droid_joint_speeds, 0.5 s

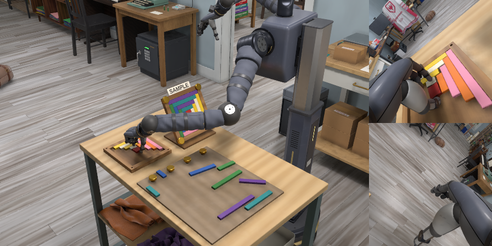R joints 111 11 -86 111 -104 97 -81, 437 54 341, 0 0 -100, 100 0 0, 96, tips 15 -12 123, 21 106 124, 4 106 125, -13 107 122, -28 104 102. L joints -26 51 46 69 93 -63 -63, 336 685 29, 15 -2 -99, -98 14 -15, 25, tips 15 -19 124, 15 -74 125, 7 -44 68, -10 -41 61, -22 -40 55. Torso joints 728. Base. Camera -774 1639 992, 57 -65 -51, -76 -65 -2

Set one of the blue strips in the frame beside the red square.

[0.00, 0.00, 0.00, 0.00, 0.00, 0.00, 0.00, 0.00, 0.000, 0.000, 0.000, 0.000, 0.000, 0.000, 0.000, 0.000, 0.000, 0.000, 0.000, 0.000, 0.000, 0.000, 0.000, 0.00, 0.01, 0.00, 0.01, 0.00, -0.01, 0.02, 0.72, 0.000, 0.000, 0.000, 0.000, -0.003, 0.000, -0.002, 0.000, 0.007, 0.000, 0.000, 0.007, 0.000, 0.001, 0.007, 0.000, 0.000, 0.000, 0.000]
